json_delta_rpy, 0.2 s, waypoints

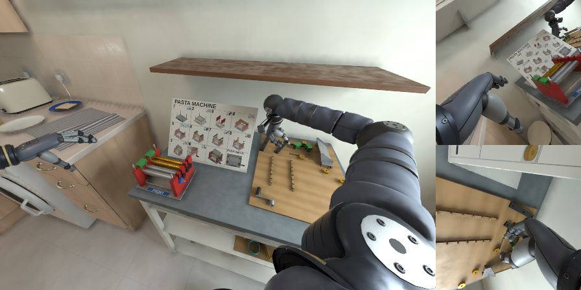R 407 -606 114, -61 -47 -64, 76 -11 -65, 33, tips 15 23 124, 23 70 125, 6 71 125, -10 40 66, -21 39 59. L 703 140 194, 19 -54 -82, -27 78 -57, 96, tips 15 12 123, 21 -106 124, 4 -106 125, -13 -107 122, -28 -104 102. Base. Head -33 39. Camera 122 -47 541, 65 -43 -63, -55 -84 0

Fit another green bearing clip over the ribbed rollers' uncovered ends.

{"right": {"position": {"x": 9.2, "y": -98.4, "z": -33.9}, "rotation": {"roll": 17.0, "pitch": -20.5, "yaw": -10.0}, "thumb": {"thumb_x": 0.1, "thumb_y": 0.0, "thumb_z": 0.0}, "middle": {"middle_x": 0.0, "middle_y": -0.9, "middle_z": -0.1}, "ring": {"ring_x": -0.1, "ring_y": -0.1, "ring_z": -0.3}, "little": {"little_x": 0.2, "little_y": 0.0, "little_z": 0.0}}, "left": {"position": {"x": -0.6, "y": 0.7, "z": 0.8}}, "head": {"pan": 0.9, "tilt": 0.1}}
